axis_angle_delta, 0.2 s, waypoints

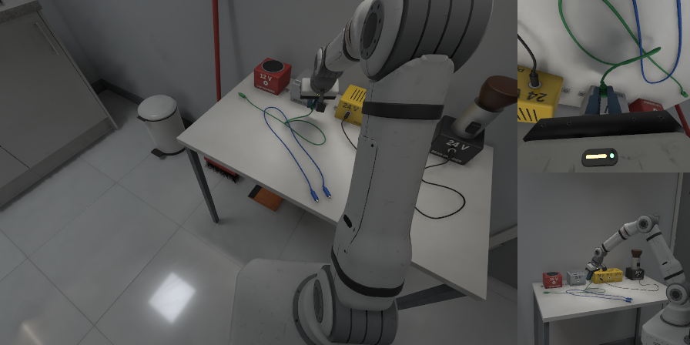R 685 17 75, 42 2 -91, -4 100 0, 12. Camera -4 155 598, 58 4 -81, 7 -100 0

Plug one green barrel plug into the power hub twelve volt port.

position: -3.6 -5.8 0.1; rotation: -0.05 0.02 -1.00 7.0; gripper: 0.0
